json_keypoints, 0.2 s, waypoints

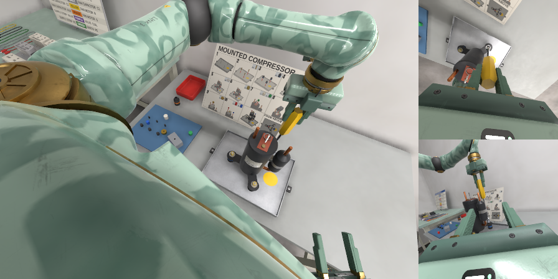R 293 -161 215, 68 69 25, 71 -70 1, 60. L 468 80 298, 0 1 -100, 45 -89 -1, 29. Base. Head 44 59. Camera 94 47 665, 37 36 -86, 69 -72 0
{"right": {"points": [212.1, -244.4, 184.6, 264.8, -133.4, 214.6, 321.9, -189.5, 215.1]}, "left": {"points": [467.6, 79.2, 417.6, 478.5, 58.5, 297.4, 456.7, 101.8, 297.8]}, "base": [0.0, 0.0, 0.000], "head": [0.768, 1.030]}

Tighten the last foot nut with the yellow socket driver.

{"right": {"points": [211.7, -244.5, 184.6, 264.4, -133.5, 214.7, 321.5, -189.7, 215.2]}, "left": {"points": [466.7, 78.7, 418.1, 467.0, 56.8, 297.9, 467.2, 102.3, 298.2]}, "base": [0.2, 0.0, 0.000], "head": [0.766, 1.029]}
